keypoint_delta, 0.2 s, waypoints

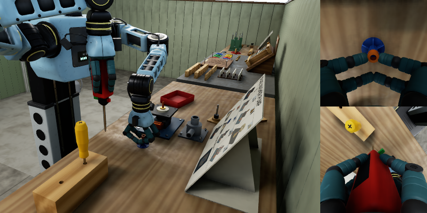R -144 204 605, 1 100 3, -35 -2 94, 17, tips 19 -16 129, 19 17 130, -19 18 130, -19 -17 130. L -48 456 732, 1 100 2, 91 0 -41, 11, tips 19 13 108, 19 -15 108, -19 -6 108, -19 6 107. Base. Camera 1326, 2 39 92, 100 -5 0

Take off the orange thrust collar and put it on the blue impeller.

R500499500495500515506500487t499528483i502458469m500457469r500543468 L500510501489500502510500493t500496498i500506496m500505497r500496497 B500500500
